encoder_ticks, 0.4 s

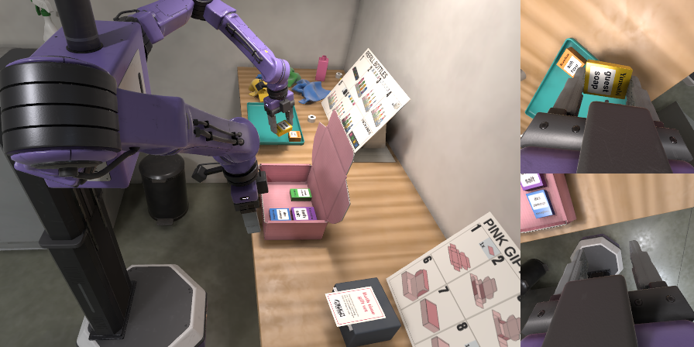R joints 154 42 23 137 86 55 -126, 397 -206 1056, 22 0 -98, 0 -100 0, 60. L joints 113 57 45 103 -76 -64 2, 532 307 957, 21 1 -98, -85 -49 -19, 59. Torso joints 846. Base. Camera 341 -711 1632, 10 74 -66, 100 -6 7
3805,2525,2313,3612,3022,2677,620,60,3331,2691,2564,3225,1188,1325,2069,59,846,0,0,2048

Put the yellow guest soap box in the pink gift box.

3805,2525,2313,3612,3023,2677,619,60,3352,2603,2558,3224,1223,1334,2522,49,845,0,0,2048
